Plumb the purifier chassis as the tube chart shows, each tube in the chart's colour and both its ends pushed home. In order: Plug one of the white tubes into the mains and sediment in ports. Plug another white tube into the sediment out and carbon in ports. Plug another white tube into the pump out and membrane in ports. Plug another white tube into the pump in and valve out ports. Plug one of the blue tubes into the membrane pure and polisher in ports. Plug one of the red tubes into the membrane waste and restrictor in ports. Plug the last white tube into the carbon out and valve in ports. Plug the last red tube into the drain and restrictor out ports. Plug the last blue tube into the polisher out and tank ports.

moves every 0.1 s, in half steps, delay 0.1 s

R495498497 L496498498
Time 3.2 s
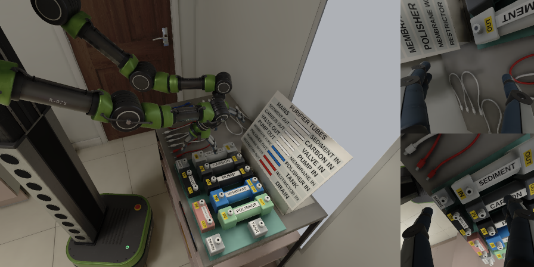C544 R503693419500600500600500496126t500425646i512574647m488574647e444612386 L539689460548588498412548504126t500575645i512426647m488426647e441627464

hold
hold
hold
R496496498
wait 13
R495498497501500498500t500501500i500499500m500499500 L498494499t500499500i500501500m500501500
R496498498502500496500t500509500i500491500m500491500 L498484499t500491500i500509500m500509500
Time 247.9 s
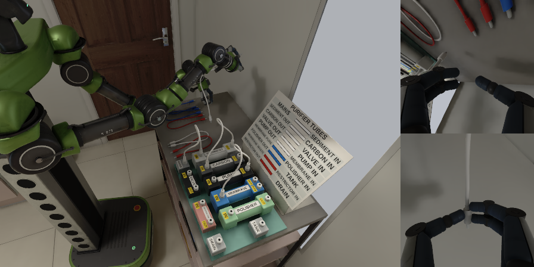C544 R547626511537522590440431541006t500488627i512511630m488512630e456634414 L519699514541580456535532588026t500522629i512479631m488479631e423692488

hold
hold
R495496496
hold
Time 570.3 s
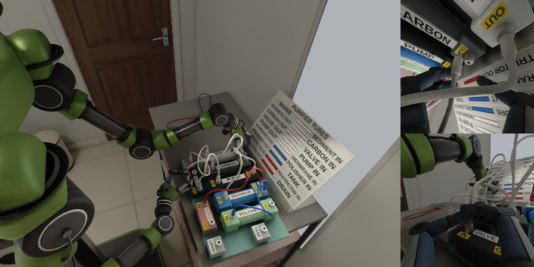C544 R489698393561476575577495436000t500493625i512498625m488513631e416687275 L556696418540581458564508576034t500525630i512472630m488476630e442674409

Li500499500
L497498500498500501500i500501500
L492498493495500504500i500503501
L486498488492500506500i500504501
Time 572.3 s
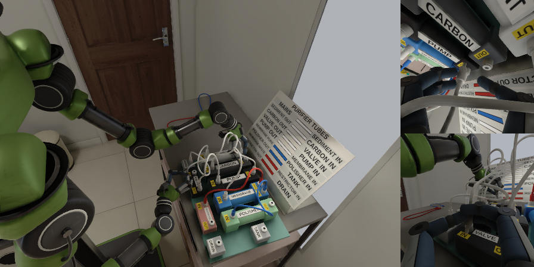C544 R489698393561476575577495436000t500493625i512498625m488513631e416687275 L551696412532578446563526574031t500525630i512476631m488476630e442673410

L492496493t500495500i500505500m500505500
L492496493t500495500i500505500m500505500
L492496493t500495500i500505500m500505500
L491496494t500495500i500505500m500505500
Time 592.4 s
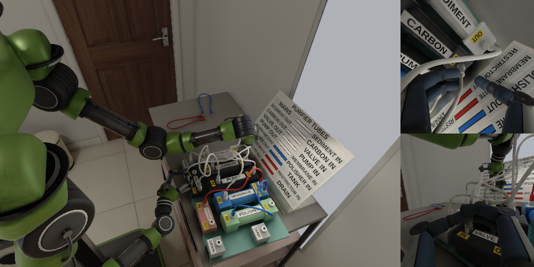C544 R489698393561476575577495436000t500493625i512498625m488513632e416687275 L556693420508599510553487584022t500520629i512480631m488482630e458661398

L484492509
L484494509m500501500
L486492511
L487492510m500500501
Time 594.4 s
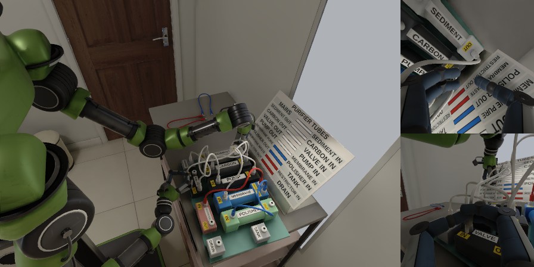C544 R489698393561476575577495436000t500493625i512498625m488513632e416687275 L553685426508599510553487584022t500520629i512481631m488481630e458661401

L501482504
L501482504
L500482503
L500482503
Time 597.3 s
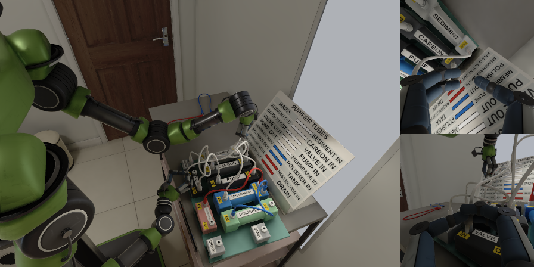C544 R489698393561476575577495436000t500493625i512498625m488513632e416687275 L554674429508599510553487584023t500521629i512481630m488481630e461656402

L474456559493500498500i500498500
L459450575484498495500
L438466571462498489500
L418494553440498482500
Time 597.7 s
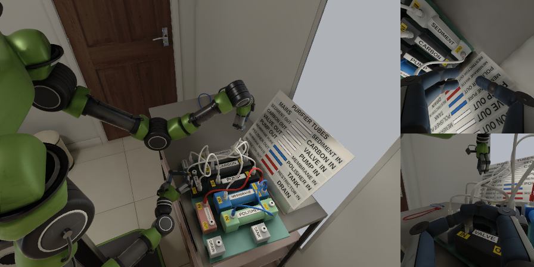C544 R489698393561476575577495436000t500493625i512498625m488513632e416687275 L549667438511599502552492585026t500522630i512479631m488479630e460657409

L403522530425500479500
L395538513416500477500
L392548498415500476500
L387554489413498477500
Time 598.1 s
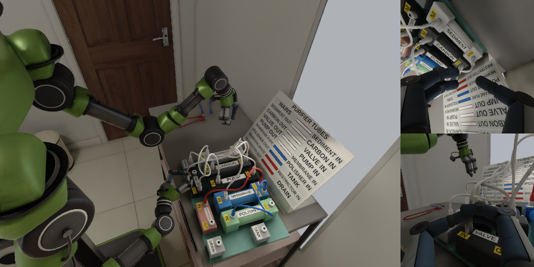C544 R489698393561476576577495436000t500493625i512498625m488513632e416687275 L534672441522590462553521582026t500522630i512479631m488479630e446667421

L385556483413498477500
L383558477415496479500
L382560475416496477500
L383560472416494477500
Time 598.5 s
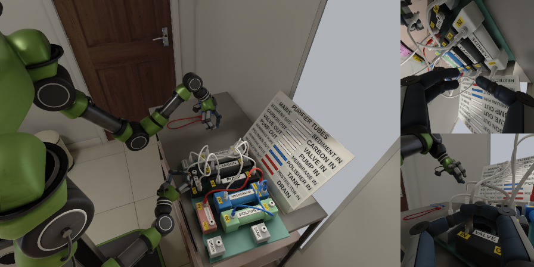C544 R489698393561476576577495436000t500493625i512498625m488513632e416687275 L517681437532561428556549567026t500522630i512479631m488479630e426679423

L389556471422494478500
L397550472427494479500
L413542473437494482500
L426534478448494486500
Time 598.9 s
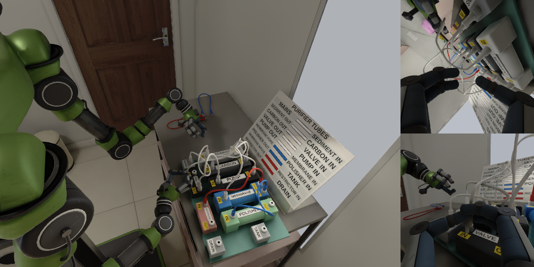C544 R489698393561476576577495436000t500493625i512498625m488513632e417687275 L500689433540524412560565545026t500522630i512479631m488479630e408687416

L444526482462494489500
L460518487472496493500
L477510492
L486504495
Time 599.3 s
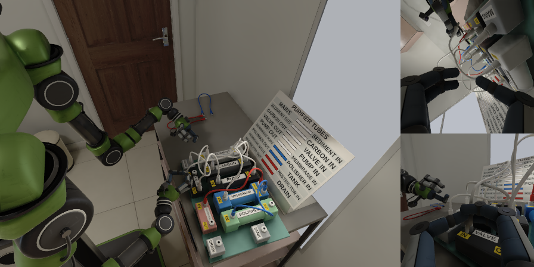C544 R489698393561476575577495436000t500493625i512498625m488513632e417687275 L493692431543506410563570535026t500522630i512479631m488479630e401689411

L493502498497500500500
hold
hold
hold
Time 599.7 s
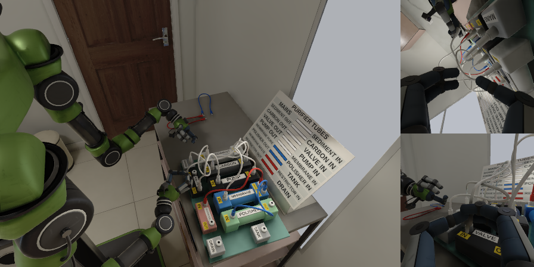C544 R489698393561476575577495436000t500493625i512498625m488513632e417687275 L493692430543505410563570534026t500522630i512479631m488479630e401689411

hold
hold
L500498497
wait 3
R505498506502504496500
R510498517502508493500
R517498527504514489500
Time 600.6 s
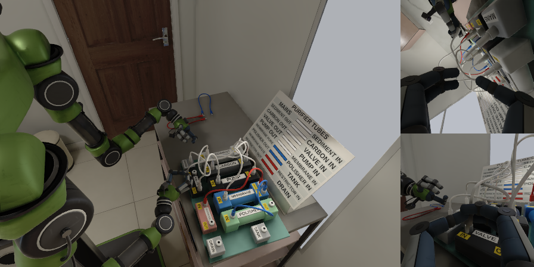C544 R490698394562474574576494435000t500493625i512498625m488513632e418687275 L493692430543505410563570534026t500522630i512479631m488479630e401689411

R520500530503516488500
R520502530504518485500
R520502530503518483500
R520504530503520483500
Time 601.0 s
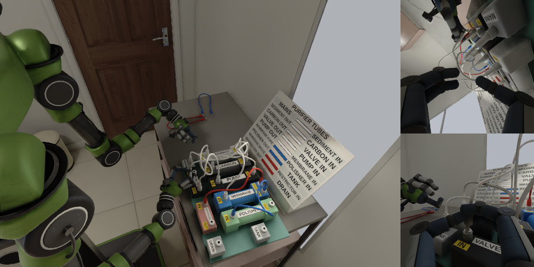C544 R493698398566468568569490428000t500494625i512498625m488513632e422689279 L493692430543505410563570534026t500522630i512479631m488479630e401689411

R521506529504518485500
R522508523503516488500
R519510516503512490500
R514508509
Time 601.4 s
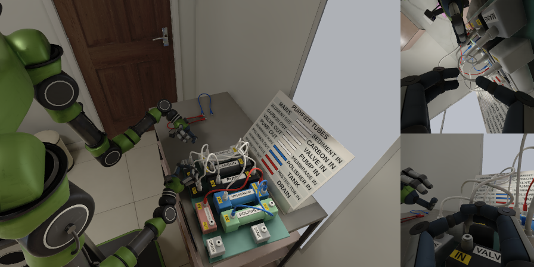C544 R497699402569461561561487422000t500494625i512498625m488513632e427690285 L493692430543505410563570534026t500522630i512479631m488479630e401689411

hold
R503502500500502497500
hold
hold
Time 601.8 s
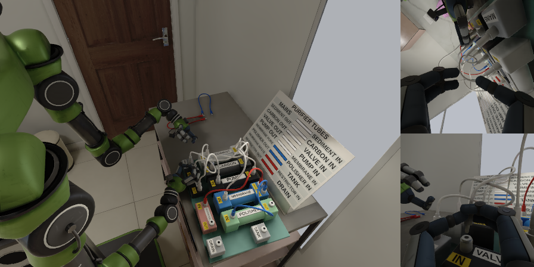C544 R498700403570460560560486421000t500494625i512498625m488513632e428690286 L493692430543505410563570534026t500522630i512479631m488479630e401689411

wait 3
R500502500
R498506501
R498510501
R498510501
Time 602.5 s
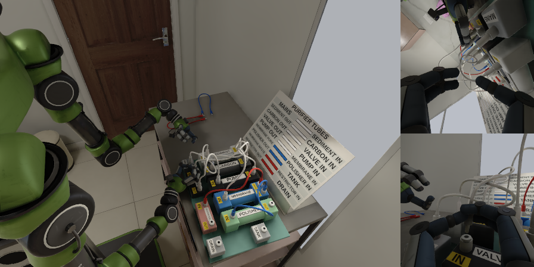C544 R498701403570460559560486421000t500494625i512498625m488513632e428690287 L493692430543505410563570534026t500522630i512479631m488479630e401689411

R499508498
R499506498
R499506498
hold
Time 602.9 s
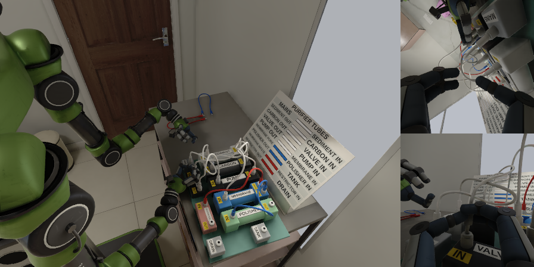C544 R498702403570460559560486421000t500494625i512498625m488513632e428691287 L493692430543505410563570534026t500522630i512479631m488479630e401689411

R499504498
R499504498
R499506498
R499506498
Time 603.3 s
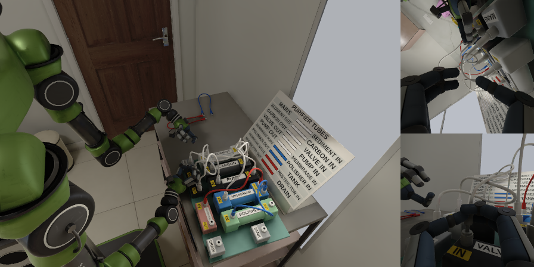C544 R498703403570460559560486421000t500494625i512498625m488513632e428691287 L493692430543505410563570534026t500522630i512479631m488479630e401689411

R499506498
R499506498t500518485m500475484
hold
R499506498
hold
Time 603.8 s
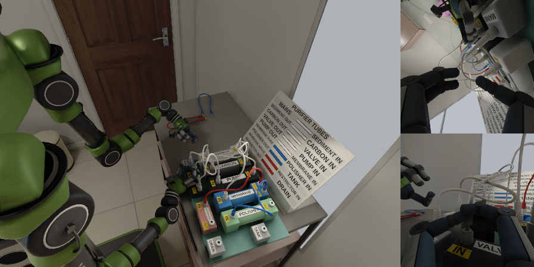C544 R498703403569459559560486421000t500494626i512498625m488513632e429691288 L493692430543505410563570534026t500522630i512479631m488479630e401689411

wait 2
R497506500
R496508501
R494510499
hold
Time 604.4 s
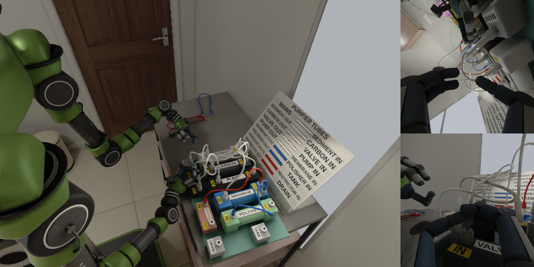C544 R498703403569459559560486421000t500494625i512498625m488514632e429691288 L493692430543505410563570534026t500522630i512479631m488479630e401689411

hold
hold
R497506500
R497508500
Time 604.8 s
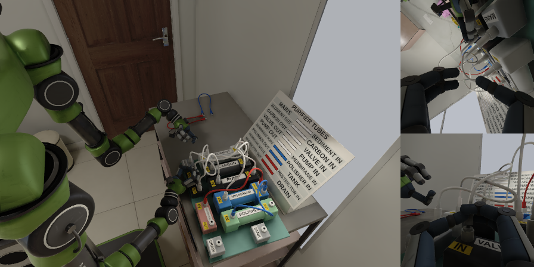C544 R498704403569460560560486421000t500494625i512498625m488514632e429691288 L493692430543505410563570534026t500522630i512479631m488479630e401689411

hold
R497508500
L499500498
hold
hold
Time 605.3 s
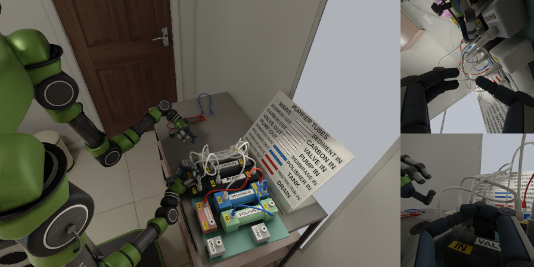C544 R498704403569459559560486421000t500494625i512498625m488514632e429691288 L493692430543505410563570534026t500522630i512479631m488479630e401689411

R497506500t500509493i500496497m500485492
R499502498t500499500i500499500m500499500
R499500498t500498500i500501500m500501500
Rt500497500i500503500m500502500
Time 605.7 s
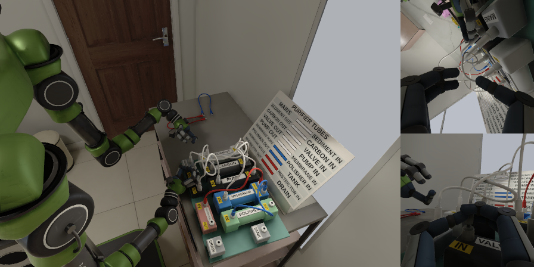C544 R497705403569460560560486421000t500493626i512499626m488515633e429691288 L493692430543505410563570534026t500522630i512479631m488479630e401689411

R502496499t500497500i500504499m500502499
Rt500492502i500513502m500506499
R502496496t500492503i500515504m500505498
Rt500493503i500517506m500503498
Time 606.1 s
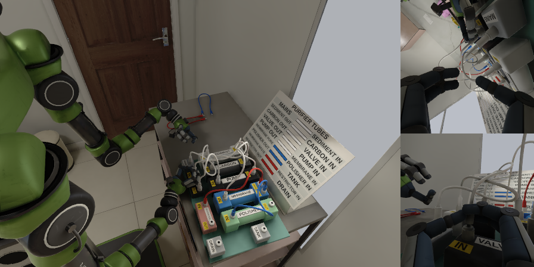C544 R497704403570460560560486421008t500487627i512504624m488520632e429691288 L493692430543505410563570534026t500522630i512479631m488479630e401689411

Ri500517507m500498499
R503498498t500498501i500514506
Ri500506503
Ri500498500
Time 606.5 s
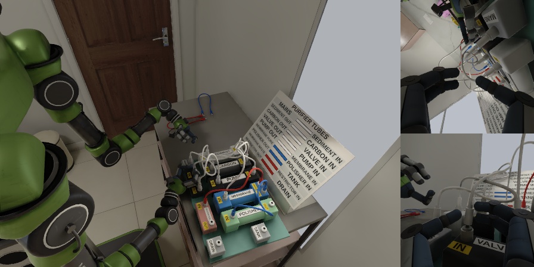C544 R498704403570460560560486421021t500482629i512521631m488520631e429691288 L493692430543505410563570534026t500522630i512479631m488479630e401689411

R499498498495498514500i500495499
R499498498490496527500
R500498500485496541500
R500498500483496547500t500499501
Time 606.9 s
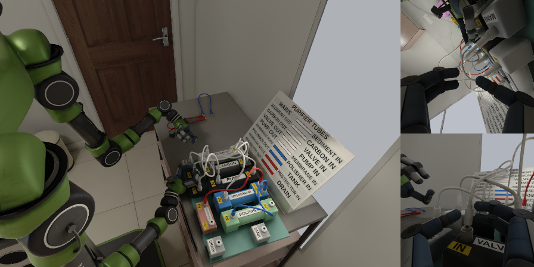C544 R498704403572467562562488422020t500482629i512519631m488519631e427690285 L493692430543505410563570534026t500522630i512479631m488479630e401689411

R502496499481496549500
R503496498482498546500
R505496496487498537500
R502498496491500524500
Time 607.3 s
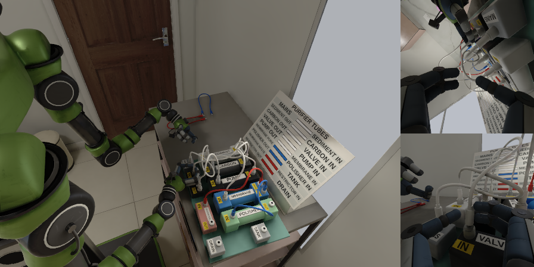C544 R499704404575492565565497424020t500481630i512518631m488519631e425689281 L493692430543505410563570534026t500522630i512479631m488479630e401689411

hold
hold
R499500498
hold
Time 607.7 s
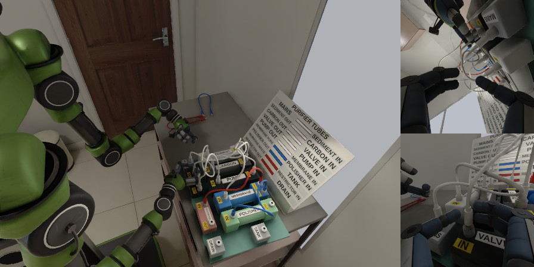C544 R499705403576500565565500424020t500481630i512518631m488519631e424689281 L493692430543505410563570534026t500522630i512479631m488479630e401689411

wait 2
Rt500505500i500496500m500495500
R499498498503502500500i500495500
Rt500506500i500495500m500494500
Rt500506500i500495500m500494500
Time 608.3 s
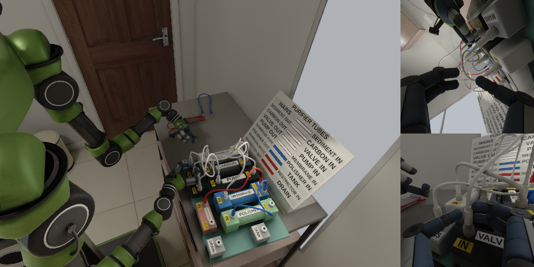C544 R499705403576500565565500424013t500485630i512515631m488515631e425689281 L493692430543505410563570534026t500522630i512479631m488479630e401689411

R499498498500500500500t500506500i500495500m500500499
Rt500505497i500497498m500496497
Rt500514488i500489493m500488492
R499500498t500521480i500483488m500480488
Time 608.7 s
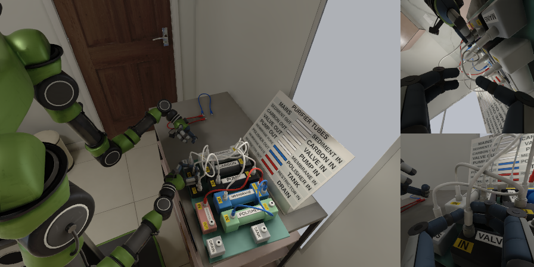C544 R499705403576500565565500424008t500488630i512513631m488514631e425689281 L493692430543505410563570534026t500522630i512479631m488479630e401689411

R499506496t500524479i500480487m500478487
R498514494t500522481
R497522492i500481489m500479488
R497528492
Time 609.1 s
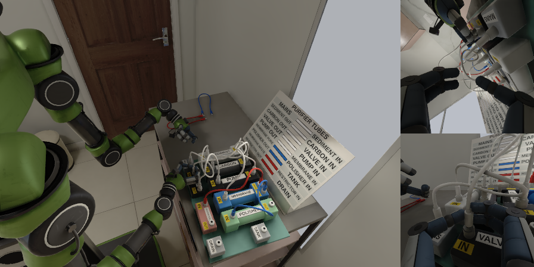C544 R499705404576499565565500424004t500490628i512511629m488513630e425689281 L493692430543505410563570534026t500522630i512479631m488479630e401689411

R497534492
R498540491
hold
R497540490
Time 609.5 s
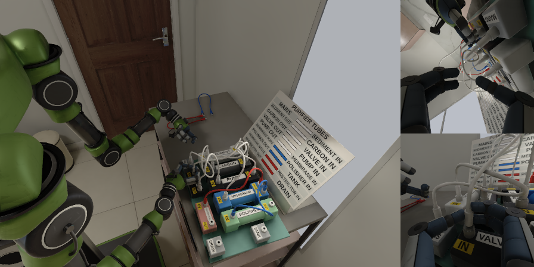C544 R499705404576498565565500424004t500490628i512511630m488513630e425689282 L492692430543505410563570534026t500522630i512479631m488479630e401689411

hold
hold
R497538490
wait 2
R498536491
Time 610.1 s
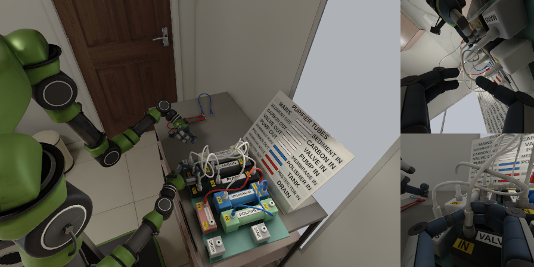C544 R499705404576498565565500424005t500490628i512511630m488513630e425690282 L492692430543505410563570534026t500522630i512479631m488479630e401689411

R500536493
R500538493
R498542491
hold
R499534488
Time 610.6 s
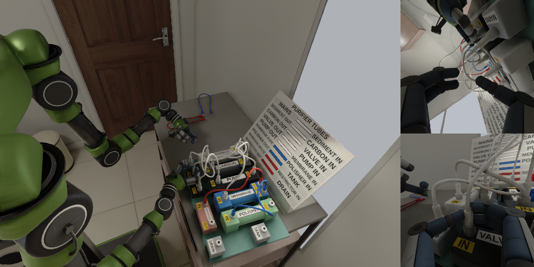C544 R499706404576499565565500424004t500490628i512511630m488513630e425690282 L492692430543505410563570534026t500522630i512479631m488479630e401689411

hold
hold
R498524491t500519484i500484489m500481489
R498514494501500502500t500508493i500494495m500491495
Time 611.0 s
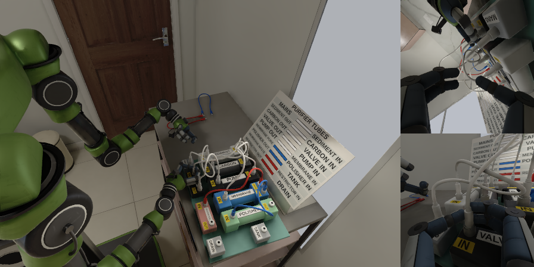C544 R499706404576499565565500424004t500490628i512511630m488513630e425690282 L492692430543505410563570534026t500522630i512479631m488479630e401689411

R499506496t500493500i500506499m500504499
R499500498t500488502i500510501m500508501
R499498498502500499500t500488503i500511501m500509501
Rt500492502i500507501m500507501
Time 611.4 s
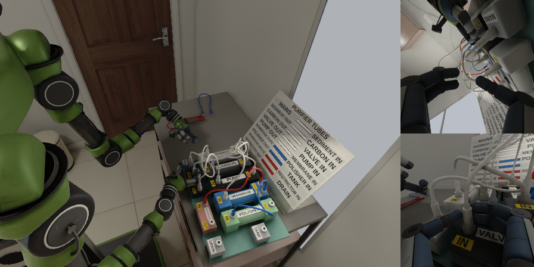C544 R500707404576500565565500424022t500480629i512519631m488519631e425690282 L493692430543505410563570534026t500522630i512479631m488479630e401690411

R497492500t500498500i500502500m500502500
hold
hold
R498498497
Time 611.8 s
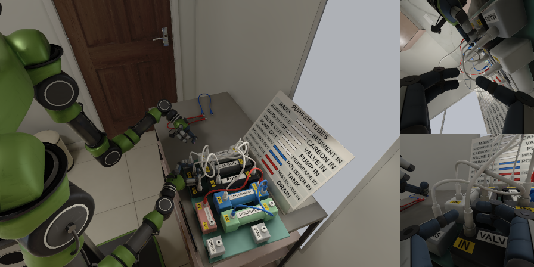C544 R499706404576499565565500424027t500478629i512522631m488522631e425690282 L493692430543505410563570534026t500522630i512479631m488479630e401689411

R490498490
R477494479
R459490465
R447484455
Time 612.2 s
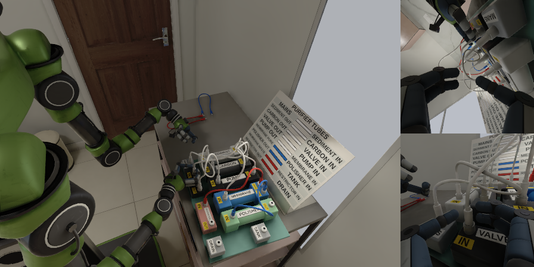C544 R497706402576499565565500424027t500478629i512521631m488521631e424689279 L493692430543505410563570534026t500522630i512479631m488479630e401689411

R444480452
R449476455
R458478464
R470482473
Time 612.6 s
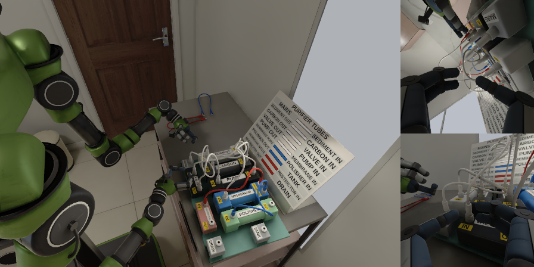C544 R490703396576499565565500424027t500478629i512521631m488521631e421687271 L493692430543505410563570534026t500522630i512479631m488479630e401689411

R481488484
hold
hold
hold
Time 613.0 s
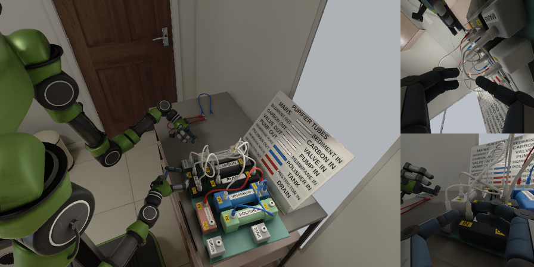C544 R487701393576499565565500424027t500478629i512521631m488521631e420685267 L493692430543505410563570534026t500522630i512479631m488479630e401689411

hold
R487486492 L497492502
R473470487500498497500 L496486505
R461450484500492487500 L494474512
R459436485501482474500 L491464519
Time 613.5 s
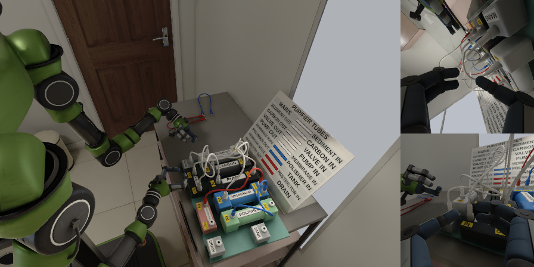C544 R484698392576497566566499424027t500478629i512521631m488521631e420684264 L492690431543505410563570534026t500522630i512479631m488479630e401689411

R468432497503470453500 L490452527
R482434509504462438500 L491444532
R490434517506462424500 L503444535512496506500
R493430525505464416500 L518450534522492513500
